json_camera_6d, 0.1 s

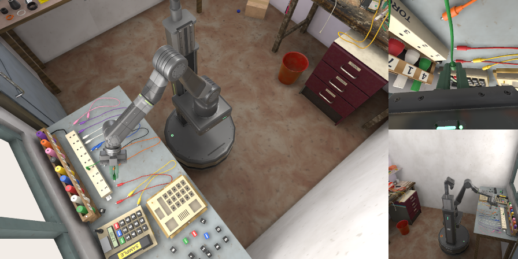R -363 209 1099, -9 92 39, 95 -3 30, 10. Base. Camera 1155, -2 -41 -91
{"arm": {"position": [-0.363, 0.209, 1.099], "rotation": [-0.286, -0.399, 0.871, 0.954, -0.033, 0.298], "gripper": 0.010}, "base": [0.000, 0.000, 0.000]}

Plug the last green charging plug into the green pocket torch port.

{"arm": {"position": [-0.358, 0.207, 1.065], "rotation": [-0.628, -0.430, 0.649, 0.767, -0.202, 0.609], "gripper": 0.000}, "base": [0.000, 0.000, 0.000]}
